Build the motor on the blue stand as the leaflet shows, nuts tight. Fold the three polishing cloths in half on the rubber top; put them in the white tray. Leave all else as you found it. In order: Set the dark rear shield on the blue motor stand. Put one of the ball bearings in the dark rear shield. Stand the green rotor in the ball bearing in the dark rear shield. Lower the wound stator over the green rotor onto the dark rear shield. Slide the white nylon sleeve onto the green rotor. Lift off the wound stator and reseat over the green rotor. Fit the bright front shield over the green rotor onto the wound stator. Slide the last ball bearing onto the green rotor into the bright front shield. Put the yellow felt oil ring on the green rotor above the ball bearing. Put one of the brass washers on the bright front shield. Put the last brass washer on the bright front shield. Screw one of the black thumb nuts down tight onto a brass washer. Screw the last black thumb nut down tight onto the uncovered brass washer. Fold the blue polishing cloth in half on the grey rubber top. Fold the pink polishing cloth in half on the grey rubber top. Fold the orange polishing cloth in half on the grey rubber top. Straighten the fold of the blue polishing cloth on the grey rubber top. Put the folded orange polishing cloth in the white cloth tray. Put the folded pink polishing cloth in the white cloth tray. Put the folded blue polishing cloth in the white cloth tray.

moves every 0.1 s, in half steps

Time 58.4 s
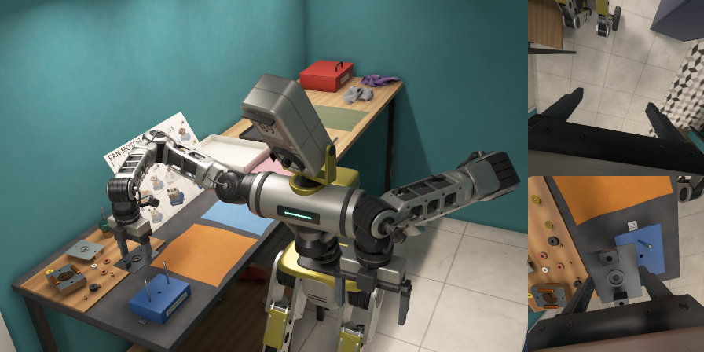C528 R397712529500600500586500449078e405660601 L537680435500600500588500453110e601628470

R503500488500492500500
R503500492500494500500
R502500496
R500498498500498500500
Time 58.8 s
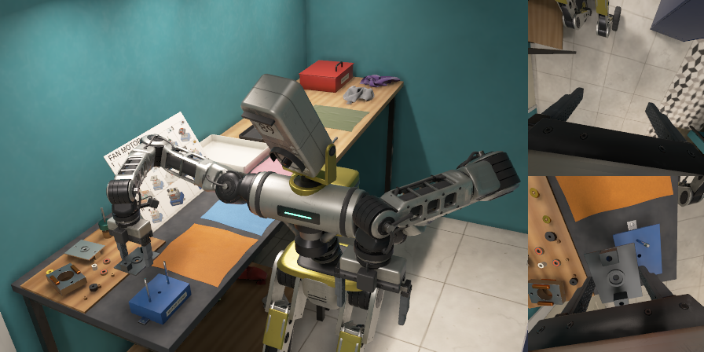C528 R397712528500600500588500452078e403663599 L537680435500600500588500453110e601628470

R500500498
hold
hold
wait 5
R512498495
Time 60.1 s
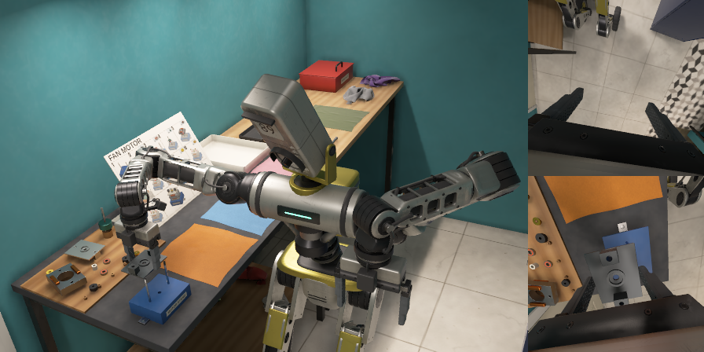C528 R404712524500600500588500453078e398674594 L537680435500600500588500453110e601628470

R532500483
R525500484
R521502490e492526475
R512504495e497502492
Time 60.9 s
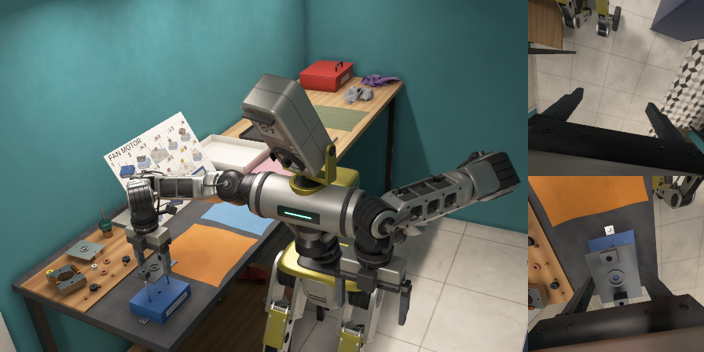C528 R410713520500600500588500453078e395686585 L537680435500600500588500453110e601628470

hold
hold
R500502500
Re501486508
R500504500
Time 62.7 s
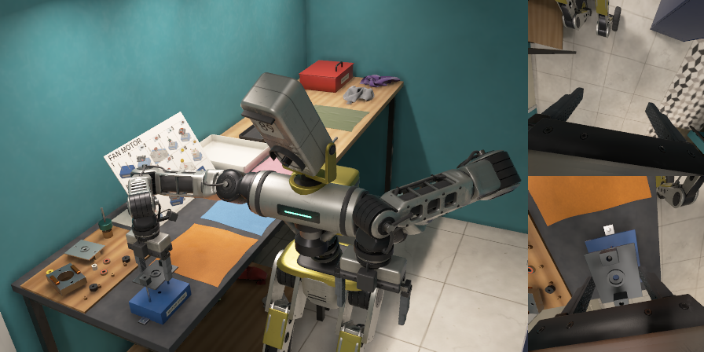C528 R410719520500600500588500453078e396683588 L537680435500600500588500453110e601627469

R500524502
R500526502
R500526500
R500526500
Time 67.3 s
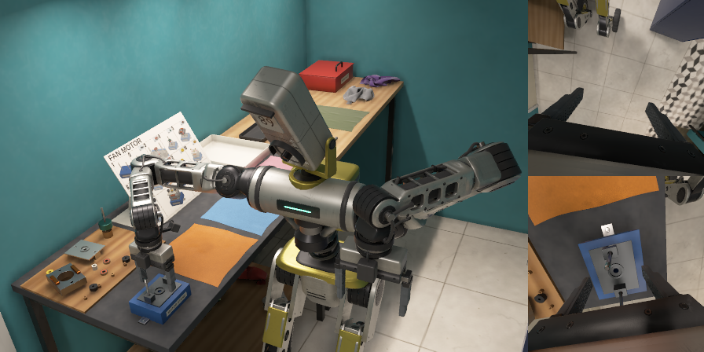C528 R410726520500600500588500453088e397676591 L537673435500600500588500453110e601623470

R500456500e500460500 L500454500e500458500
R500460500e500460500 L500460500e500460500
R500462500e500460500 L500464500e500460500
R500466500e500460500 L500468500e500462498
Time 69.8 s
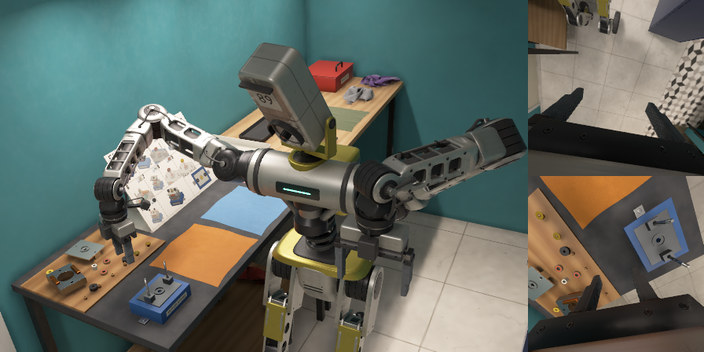C528 R385714536500600500566500425052e406640602 L537663435500600500588500453110e601610469

R447514540500532500495
R447516540500530502495
R447518540502530502500
R447516540502532500496
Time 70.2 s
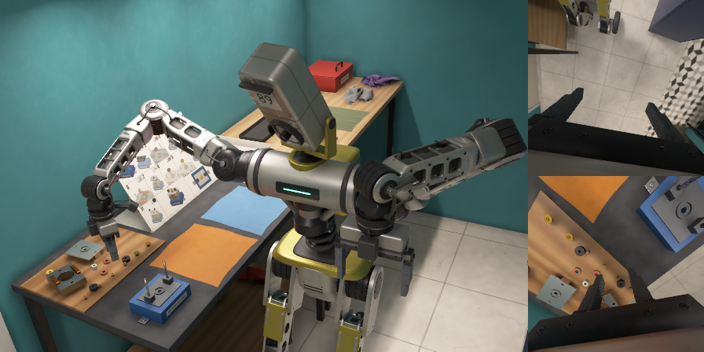C528 R374718545500600500546500411043e408638603 L537663435500600500588500453110e601610469

R447518536500530500500
R451520534500528500500
R462534529500524500500
R470546522500518502500
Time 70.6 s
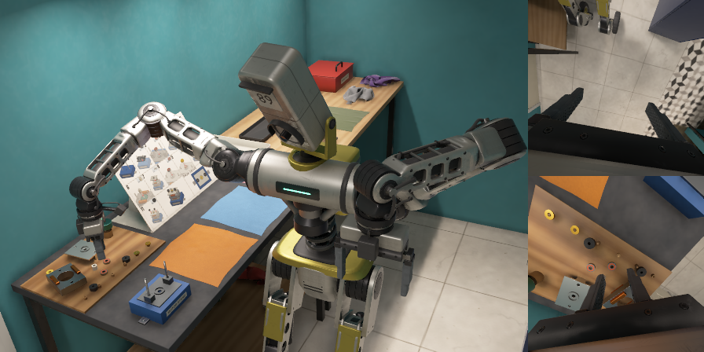C528 R363723552501600500526500403039e406640603 L537663435500600500588500453110e601610469

R483552513500510502500
R494552505500504500497
R498546502
R498538500
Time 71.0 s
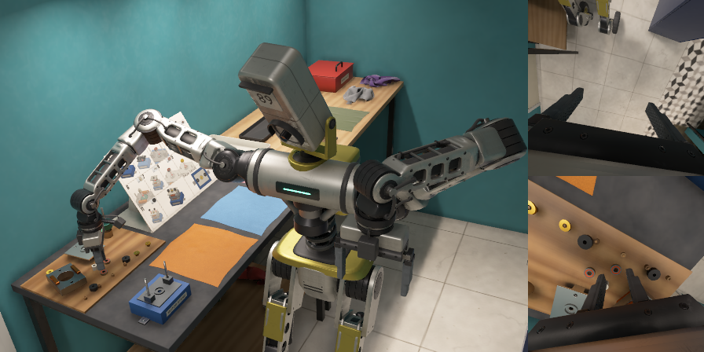C528 R361733554501600500521500402036e404645601 L537663435500600500588500453110e601610469

R500530500
R502524500
R500518500
R500510498
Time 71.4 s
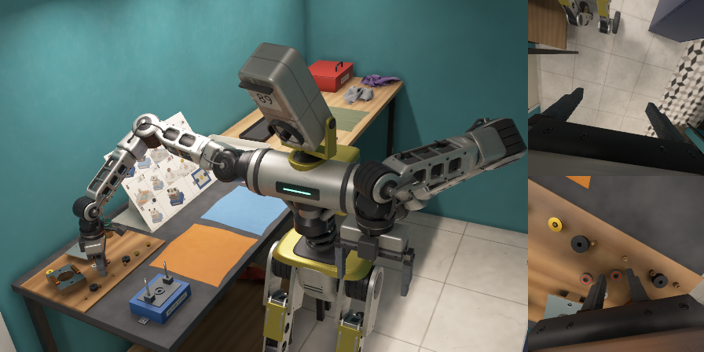C528 R361740554500600500522500402036e403647600 L537663435500600500588500453110e601610469

R500504500
hold
R500500500
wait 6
R500500500500500500494
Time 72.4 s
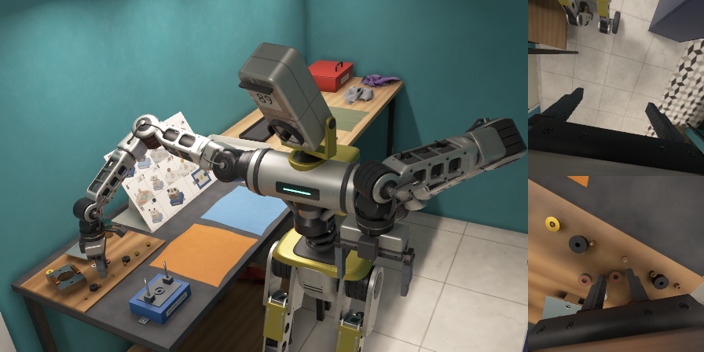C528 R361740554500600500522500402036e402647599 L537663435500600500588500453110e601610469

hold
R500500500500500500494
hold
R500500500500500500494
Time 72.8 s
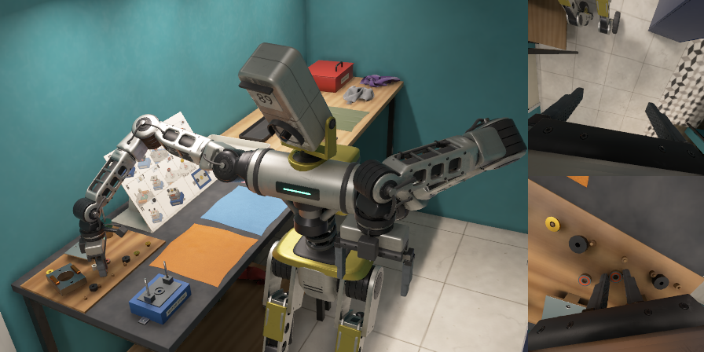C528 R361740554500600500522500402021e402647599 L537663435500600500588500453110e601610469

hold
R500500500500500500494
hold
R500500500500500500494
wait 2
R500486500
R500472500
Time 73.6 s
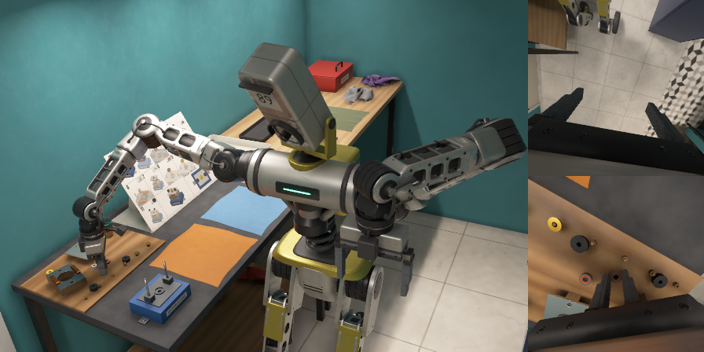C528 R361738554500600500521500402020e403647600 L537663435500600500588500453110e601610469

R500454500
R502444498500498500500
R515440489500488500500
R528444478500478500500
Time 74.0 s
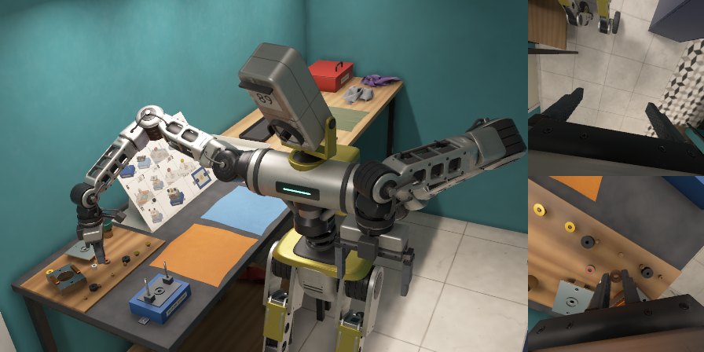C528 R362728553500600499525500403020e405641602 L537662435500600500588500453110e601610469

R538462473502472500500
R543482469500468500500
R545494468500466500500
R545496468500466498500
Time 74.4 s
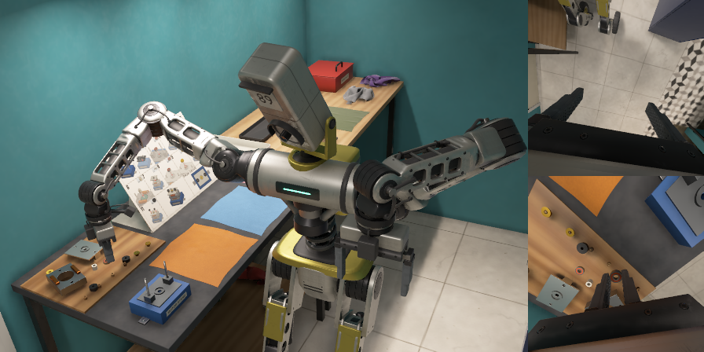C528 R372722546499600500550500413020e407639603 L537663435500600500588500453110e601610469

R545494466500466498500
R545494468500466500500
R545494468500468500500
R545494468500466500500
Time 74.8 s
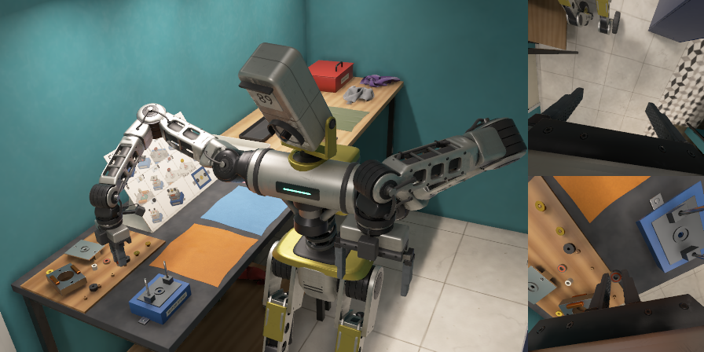C528 R381721539500600500568500426020e406640602 L537663435500600500588500453110e601610469

R545494466500466498500
R549494464500468498500
R560496459500472500500
R568498457500478500500
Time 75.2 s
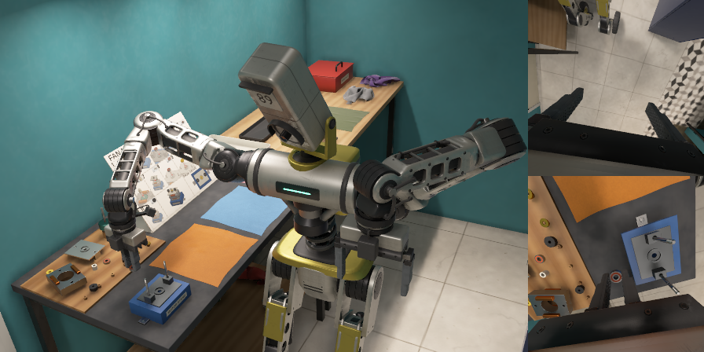C528 R394720530500600500585500447020e403645600 L537662435500600500588500453110e601610469

R568500459500486500500
R561504463498492500500
R555508466498496498500
R546512472500498498500
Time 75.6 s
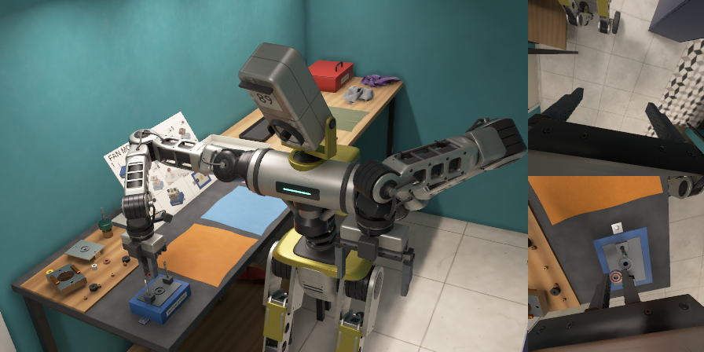C528 R407721522500600500587500452020e399657594 L537662435500600500588500453110e601610469

R532524481500498500500
R517532489500498500500
R506532497 L500500500
R502526500
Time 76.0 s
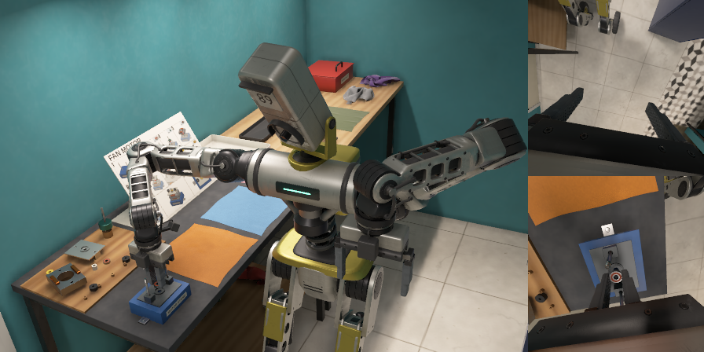C528 R410727520500600500588500453020e397665591 L537662435500600500588500453110e601610469

R500518500
R500512500
hold
hold
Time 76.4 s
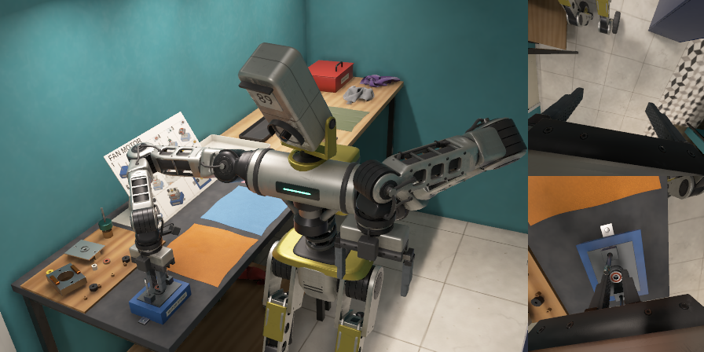C528 R410729520500600500588500452020e397666591 L537663435500600500588500453110e601610469

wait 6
R500502500
R500504500
R500506500
R500506500
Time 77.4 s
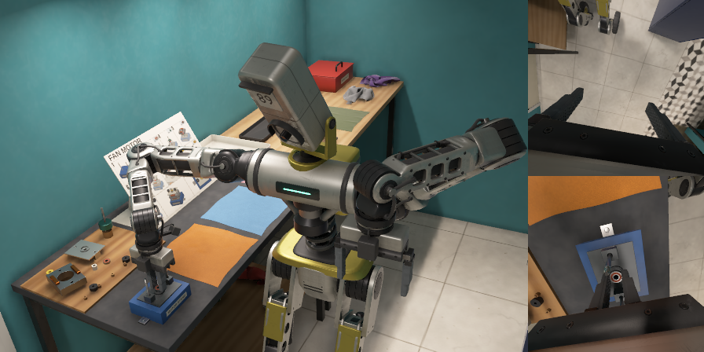C528 R410730520500600500588500452020e397666591 L537663435500600500588500453110e601610469

R500506500
R500506500
R500506500
R500504500
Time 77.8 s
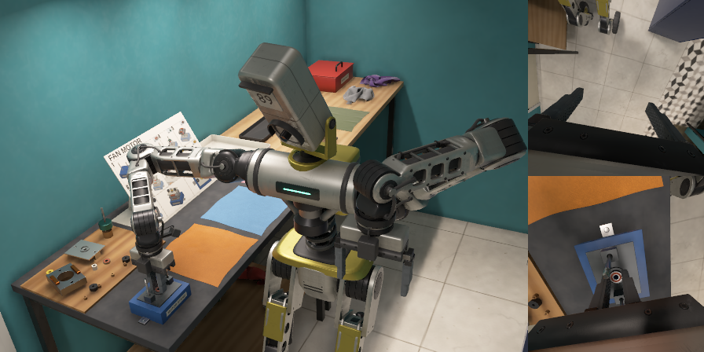C528 R410731520500600500588500452020e397666591 L537663435500600500588500453110e601610469

R500504500
hold
hold
R500506500
R500508500
R500510500
R500512500
hold
R500514500
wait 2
R500510500
R500508500
R500504500
R500502500
R500500500
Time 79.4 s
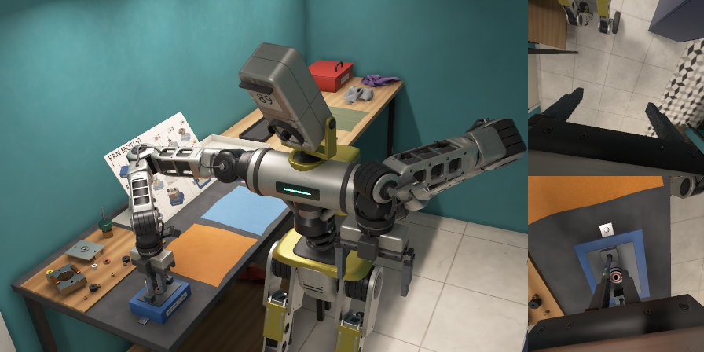C528 R410731520500600500588500452020e397666590 L537663435500600500588500453110e601610469

R500496500
hold
hold
R500498500
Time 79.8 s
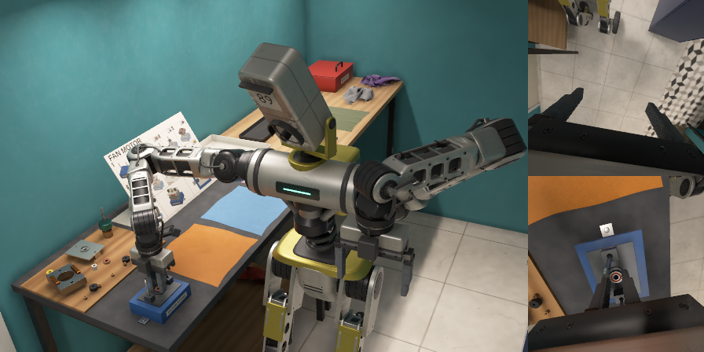C528 R410731520500600500588500452020e397666591 L537662435500600500588500453110e601610469

hold
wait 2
R500502500
R500504500
R500504500
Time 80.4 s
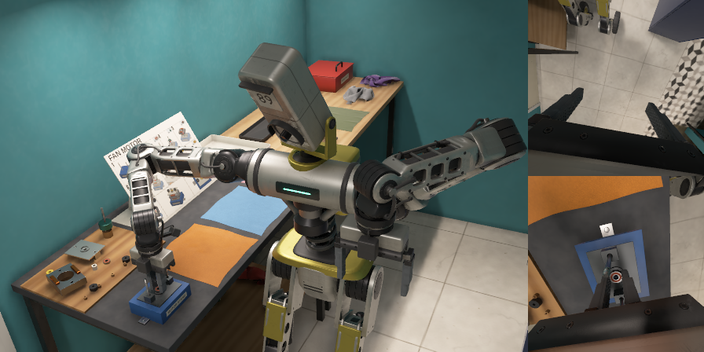C528 R410731520500600500588500452020e397666591 L537662435500600500588500453110e601610469

R500504500
hold
hold
R500500500500500500520
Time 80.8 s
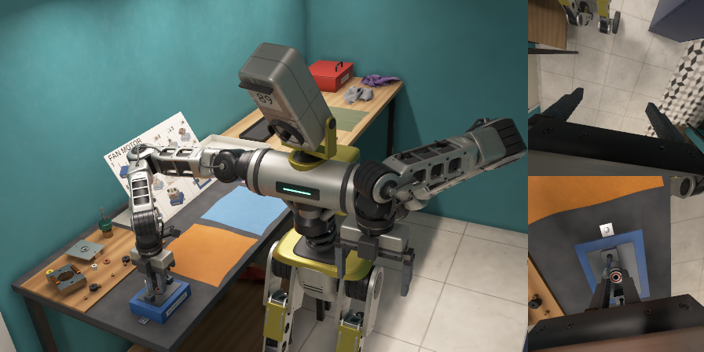C528 R410731520500600500588500452020e397666591 L537662435500600500588500453110e601610469

hold
hold
hold
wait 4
R500486500500500500503
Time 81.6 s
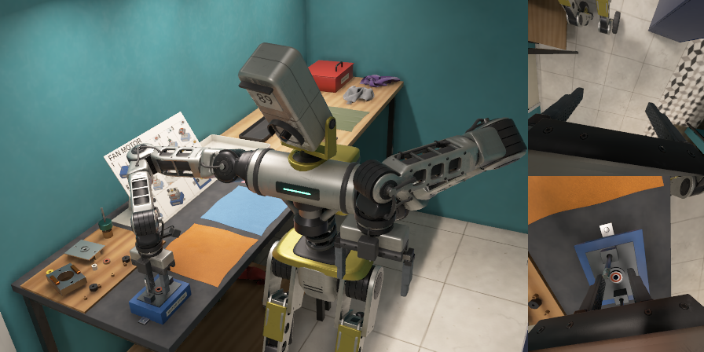C528 R410731520500600500588500452040e397666591 L537663435500600500588500453110e601610469

R500470500500500500511
R500454498
R500444500500500500510
R494430503500506500500
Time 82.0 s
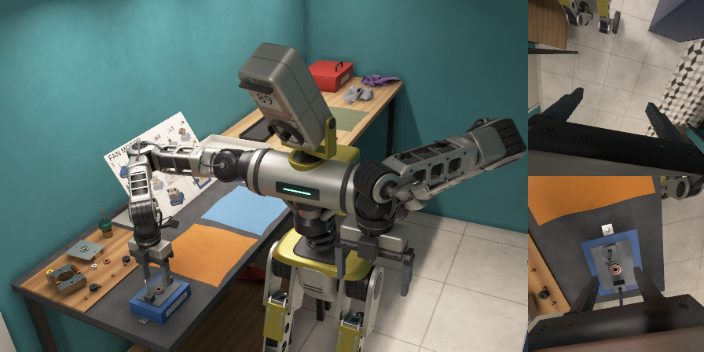C528 R410722520500600500588500452061e397664591 L537663435500600500588500453110e601610469

R489424509500512500500
R481446516500522500500
R474476524500530500500
R470494526500534500500
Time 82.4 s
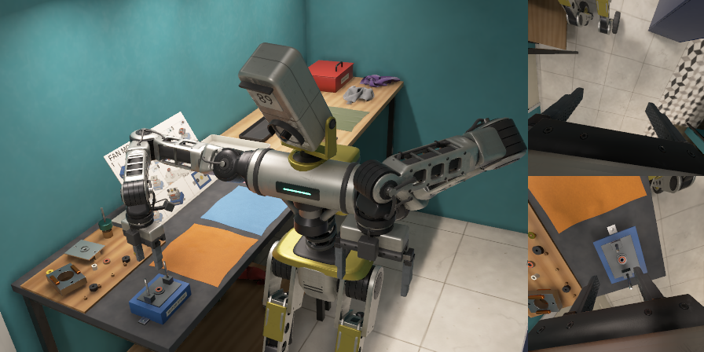C528 R406711524500600500580500439061e399654596 L537663435500600500588500453110e601610469

R470498526500534500500
R470498528500534500500e520466522
R470498528500534500500e520470522
R470498526500534500500e519470516
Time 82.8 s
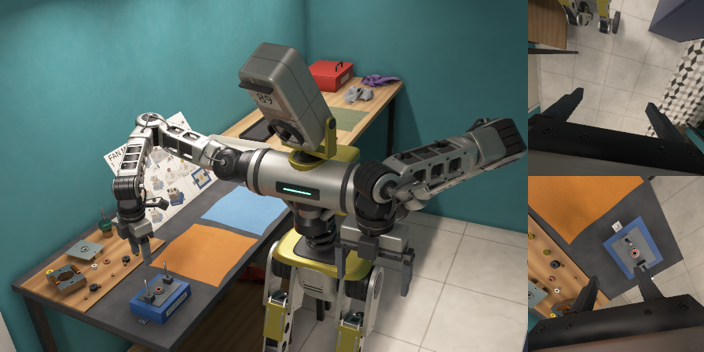C528 R400710529500600499561500421061e404645601 L537662435500600500588500453110e601610469

R472500526502534500500e517468511
R472498526500534500500e519472514
R470498528500532500500
R470498526500532500500
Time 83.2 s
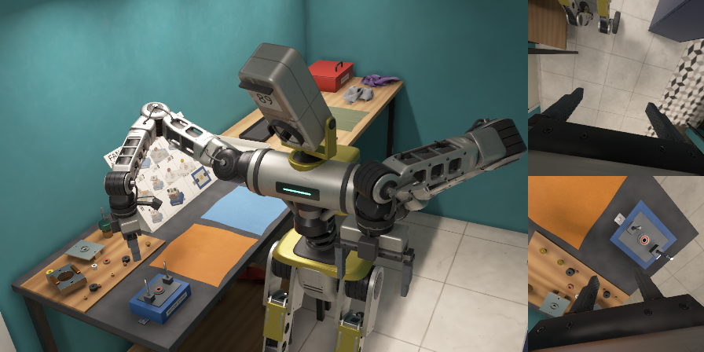C528 R393710535500600500539500408061e408639604 L537663435500600500588500453110e601610469

R470498526500534500500
R470498526500534500500
R472498526500534500500
R470498526500534500500
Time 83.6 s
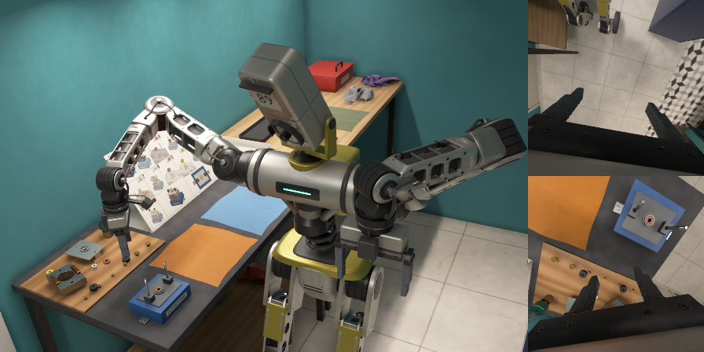C528 R387709541500600500514500401061e411635606 L537662435500600500588500453110e601610469

R470498526500534500500
R470498528500534500500
R472498528500534500500
R472498526500532500500
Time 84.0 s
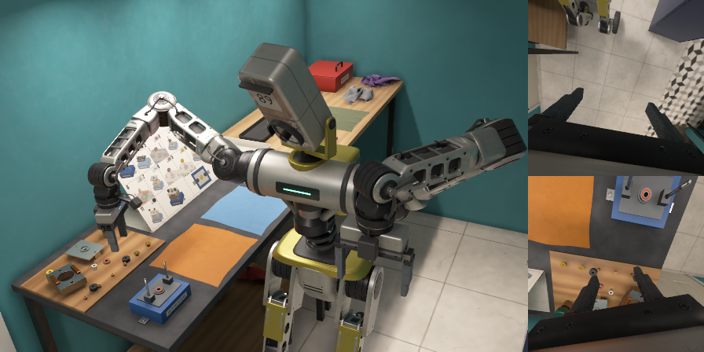C528 R380709547500600500488500401061e413633607 L537663435500600500588500453110e601610469

R470498526500532502500
R470498526500534500500
R472500528500534500500
R474500528502534500500
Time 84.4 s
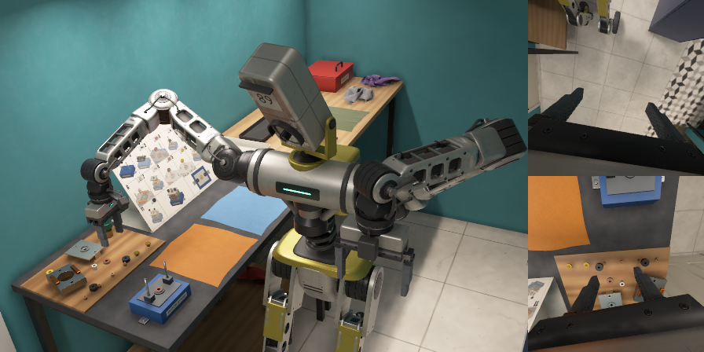C528 R374709552500600500463500407061e415631608 L537663435500600500588500453110e601610469

R474500528502534500500
R473502530500534500500
R475502532500534500500
R477502532500534500500
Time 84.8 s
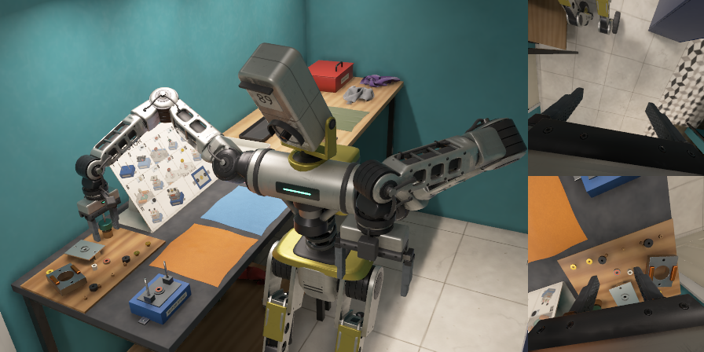C528 R368709559500600500441500420061e415630608 L537663435500600500588500453110e601610469

R477504532500532502500
R477506534500532502500
R479504534500534500500
R479504534500534500500
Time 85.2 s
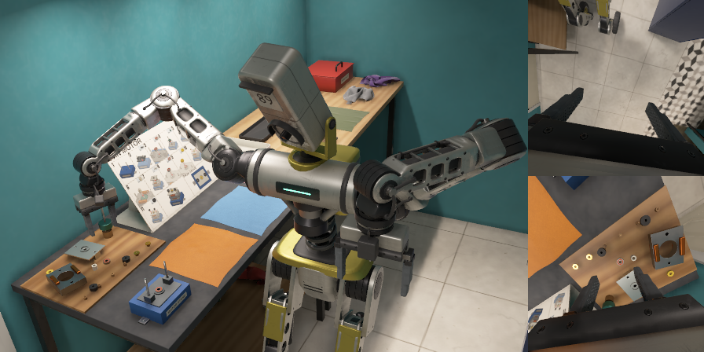C528 R364710566500600500422500437061e416629609 L537663435500600500588500453110e601610469

R477504534500534500500
R479506534500534500500
R479506534500534500500
R479506534500534500500
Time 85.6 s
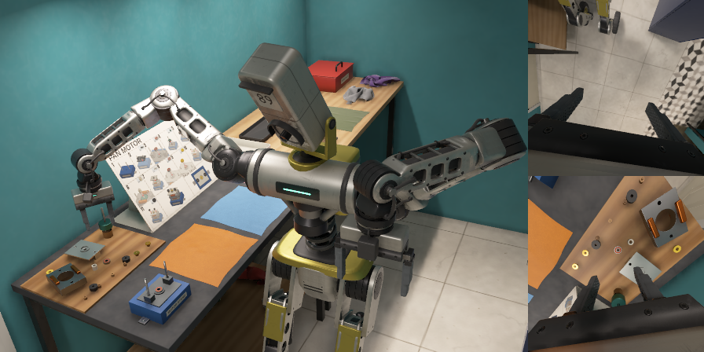C528 R359711574500600500409500459061e416629609 L537663435500600500588500453110e601610469

R477504534502534500500
R477504534502534500500
R479504532500532500500
R481506533500530500500
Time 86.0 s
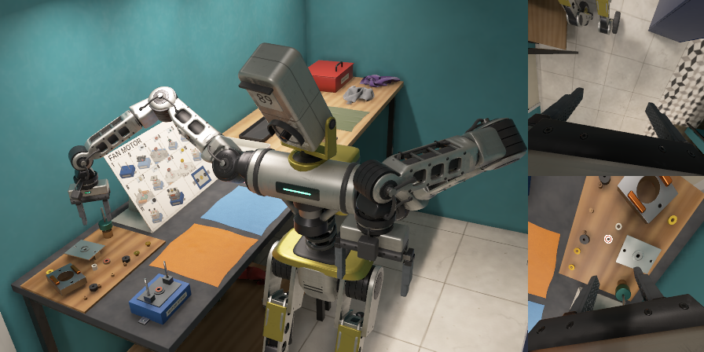C528 R354712581500600500401500484061e415630608 L537663435500600500588500453110e601610469

R481504531500528500500
R484504527500526500500
R486504523500524500500
R486502519500520500500
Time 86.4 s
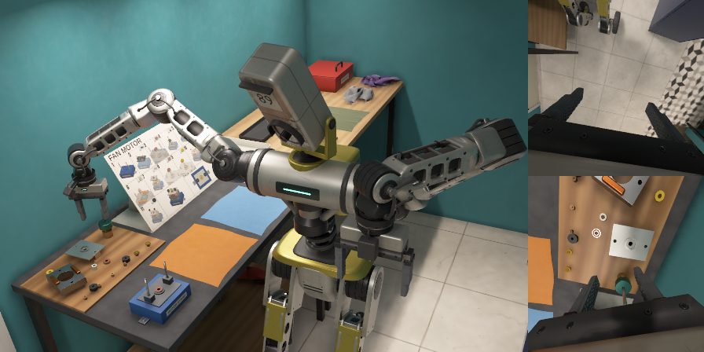C528 R350713587500600500400500504061e414631607 L537663435500600500588500453110e601610469

R489502515500516502500
R493502513500512502500
R493500511500510500500
R493500507500508500500
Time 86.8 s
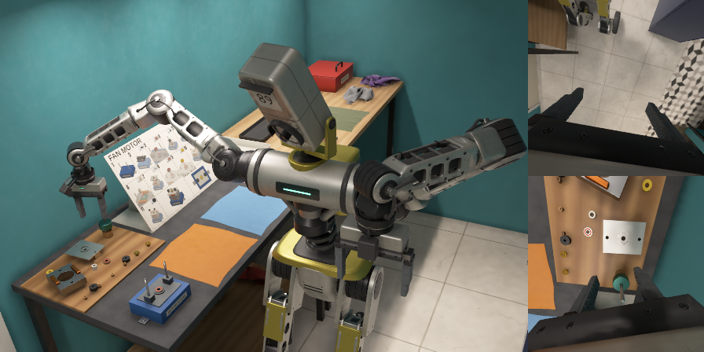C528 R348713590500600500401500514061e414632607 L537663435500600500588500453110e601610469

hold
R500500502502502500500
R500500502
hold
